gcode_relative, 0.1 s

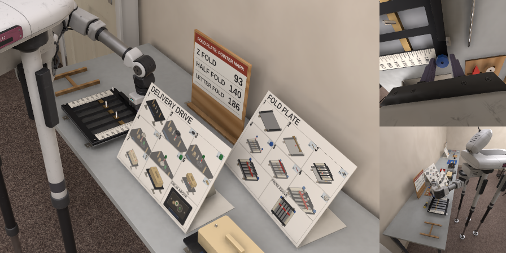R 575 -155 834, 1 0 -100, 95 -32 1, 35. Base. Camera -598 -1050 1909, 69 41 -60, 53 -84 3

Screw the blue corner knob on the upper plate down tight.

G91 G1 X0.0 Y0.0 Z0.0 A0.0 B0.0 C12.5 S34.8
